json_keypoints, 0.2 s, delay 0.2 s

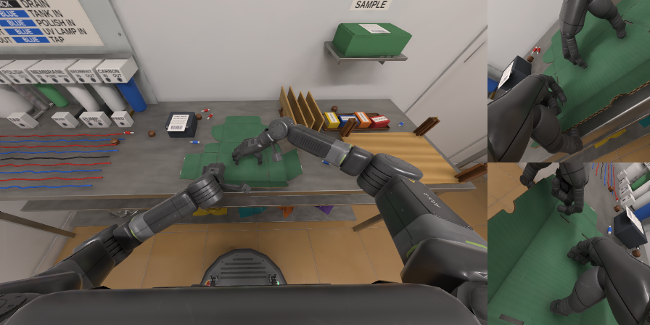R 497 -27 17, 7 0 -100, 6 100 1, 82, tips 15 -1 124, 20 95 126, 4 97 125, -12 96 121, -27 97 106. L 400 84 23, 13 5 -99, -99 2 -12, 25, tips 17 -18 107, 16 -74 107, 6 -43 75, -10 -40 66, -22 -39 60. Base. Head -1 51. Camera 84 0 575, 59 -1 -80, -2 -100 0
{"right": {"points": [488.6, -28.0, 136.5, 493.7, -78.2, 16.3, 499.5, 23.3, 17.2], "thumb": [14.8, -1.0, 124.4], "index": [20.3, 94.7, 125.8], "middle": [4.0, 96.5, 125.4], "ring": [-12.2, 95.9, 121.4], "little": [-27.4, 96.6, 106.3]}, "left": {"points": [385.0, 77.7, 142.3, 377.5, 84.4, 20.6, 422.5, 83.5, 26.2], "thumb": [16.9, -18.3, 106.8], "index": [16.4, -74.1, 107.2], "middle": [6.4, -43.3, 74.6], "ring": [-10.2, -40.2, 66.0], "little": [-21.5, -39.1, 59.8]}, "base": [0.0, 0.0, 0.000], "head": [-0.017, 0.895]}

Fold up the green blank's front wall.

{"right": {"points": [483.5, -30.6, 116.8, 488.6, -81.5, -3.2, 493.5, 20.9, -2.6], "thumb": [11.1, -2.2, 124.0], "index": [22.2, 94.3, 125.9], "middle": [4.1, 95.4, 125.4], "ring": [-12.2, 95.8, 121.4], "little": [-27.4, 96.5, 106.3]}, "left": {"points": [402.0, 69.2, 153.0, 396.5, 76.0, 31.5, 438.0, 74.4, 36.8], "thumb": [17.6, -20.6, 104.6], "index": [16.3, -74.2, 107.2], "ring": [-10.2, -40.0, 66.6], "little": [-21.2, -39.1, 60.4]}}
